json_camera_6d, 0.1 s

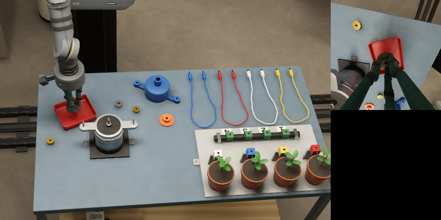R -331 -21 1909, -7 58 81, -85 -46 26, 23. Camera 1634, 7 -58 -81
{"arm": {"position": [-0.331, -0.021, 1.909], "rotation": [-0.520, 0.672, -0.528, -0.852, -0.456, 0.258], "gripper": 0.023}}

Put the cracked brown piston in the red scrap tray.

{"arm": {"position": [-0.332, -0.010, 1.927], "rotation": [-0.518, 0.672, -0.529, -0.853, -0.454, 0.259], "gripper": 0.015}}
